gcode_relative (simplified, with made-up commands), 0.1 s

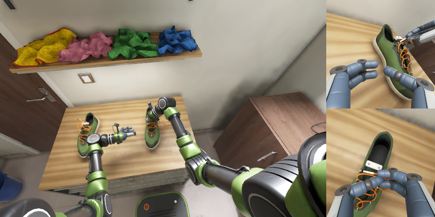R 614 -22 1007, 40 5 -92, 39 -91 12, 0, tips 0 -3 127, 12 2 129, -12 2 129. L 558 121 979, 58 -65 -50, -50 -76 41, 10, tips 0 15 130, 12 -13 131, -12 -13 131. Base. Camera 107 -10 1785, 59 -9 -80, -15 -99 0

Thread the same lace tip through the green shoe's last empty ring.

T2 G91 G1 X0.0 Y0.0 Z0.0 A0.0 B0.0 C0.0 S10.6
